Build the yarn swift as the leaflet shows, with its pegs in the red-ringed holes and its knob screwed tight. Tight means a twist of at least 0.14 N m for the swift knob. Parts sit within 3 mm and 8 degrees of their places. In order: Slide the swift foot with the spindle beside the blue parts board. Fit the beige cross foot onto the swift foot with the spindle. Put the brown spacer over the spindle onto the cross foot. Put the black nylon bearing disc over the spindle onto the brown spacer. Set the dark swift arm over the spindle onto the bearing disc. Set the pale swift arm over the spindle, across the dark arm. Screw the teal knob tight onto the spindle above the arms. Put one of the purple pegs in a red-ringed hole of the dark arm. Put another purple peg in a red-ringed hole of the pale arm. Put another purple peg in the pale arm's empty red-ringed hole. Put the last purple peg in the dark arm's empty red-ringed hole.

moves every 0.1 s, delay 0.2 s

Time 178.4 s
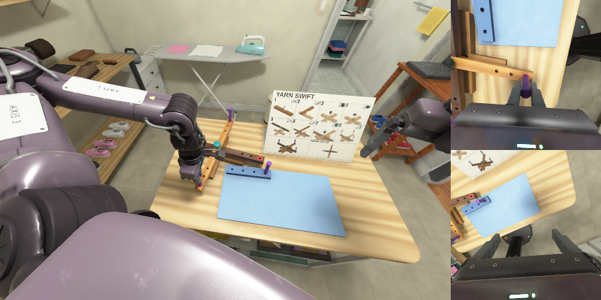C551 R587573300500600500588500453110e600502226 L473633326500600500480500402019e404539322 E528551

hold
L500499498500500500517
hold
hold
hold
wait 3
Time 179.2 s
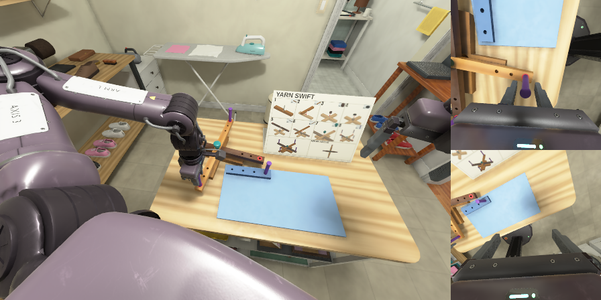C551 R587573300500600500588500453110e600502226 L473633326500600500480500402036e404539323 E528551

hold
L500488499
L501477500500500500503
L509470501
L519469504500502500500
L533483509500507500500
L545499512500512500500
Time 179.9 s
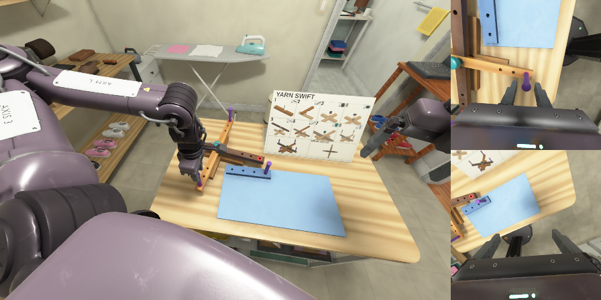C551 R587573300500600500588500453110e601502226 L475625327500600500481500402039e405537322 E528551

L550507513500516500500e556483522
L549508513500517500500
L548508513500517500500
L548508512500518499500
L548508512500518499500
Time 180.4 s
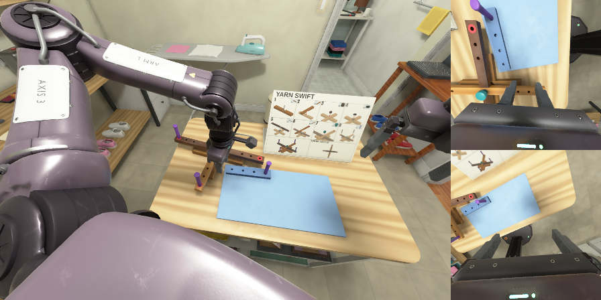C551 R587573300500600500588500453110e600502226 L498623333499600500458500409039e429527331 E528551

L548509514501517499500e552501503
L548509514501517500500
L547508513500517500500
L543507512500514499500
L537507511501510499500
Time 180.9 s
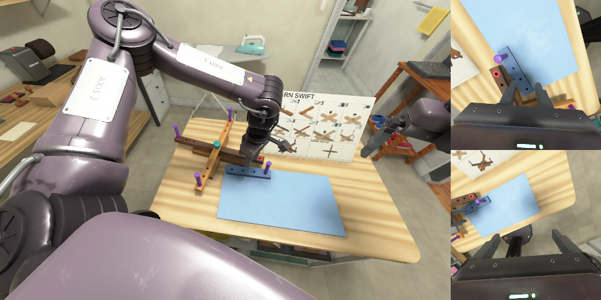C551 R587573300500600500588500453110e600502226 L525628341499600500431500428039e458527334 E528551

L524510507501505499500
L512513504
L504508502
L500502500500500500500
hold
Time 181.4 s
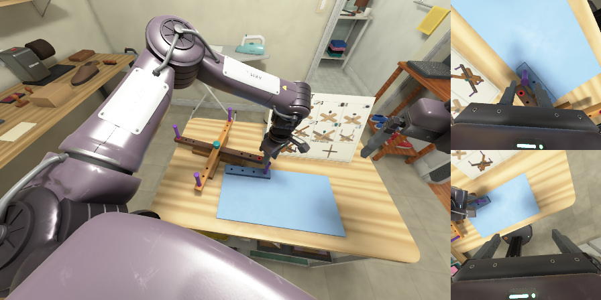C551 R586573300500600500588500453110e600502226 L542634346500600500420500440039e475532332 E528551

hold
L498500499
hold
L497500500
hold
hold
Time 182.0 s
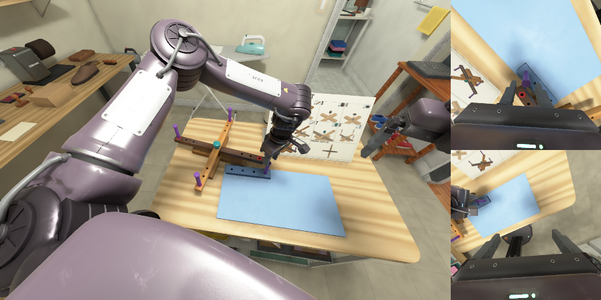C551 R587573300500600500588500453110e600502226 L543635346500600500420500440039e476533332 E528551

hold
L498505499
L498512499
L499518499
L499520499
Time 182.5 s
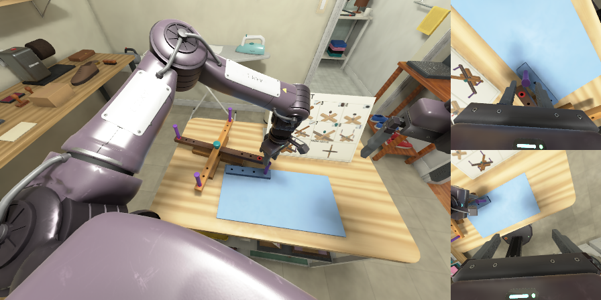C551 R587573300500600500588500453110e600502226 L542635346500600500420500440039e475534332 E528551

L499517499e506509500
L499511499e505504499
L499505499e502504500
Le502504500
hold
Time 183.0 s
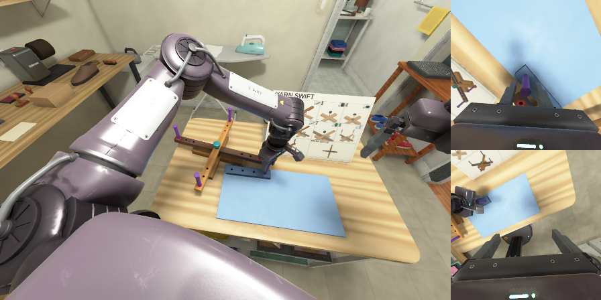C551 R586573300500600500588500453110e600502226 L542645346500600500420500440039e477538333 E528551

L498500499500500500461
hold
L499499499
hold
hold
